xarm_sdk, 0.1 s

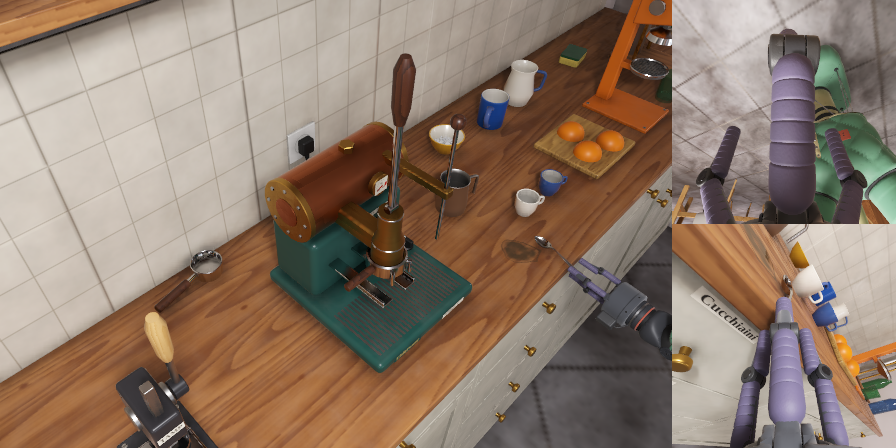R 151 -716 2, 62 -78 0, 0 0 100, 32. L 571 -15 55, 0 0 -100, 0 -100 0, 102. Camera 690 138 995, 1 -71 -71, -100 -2 0
right.set_servo_cartesian([150.8, -715.5, 1.6, 89.8, 0.0, 38.5])
right.set_gripper_position(271)
left.set_servo_cartesian([570.5, -15.5, 54.7, -179.9, 0.1, 0.0])
left.set_gripper_position(850)

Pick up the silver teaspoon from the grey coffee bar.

right.set_servo_cartesian([150.5, -715.4, 1.0, 89.8, 0.0, 38.4])
right.set_gripper_position(154)
left.set_servo_cartesian([570.6, -15.6, 54.7, -179.9, 0.1, 0.0])
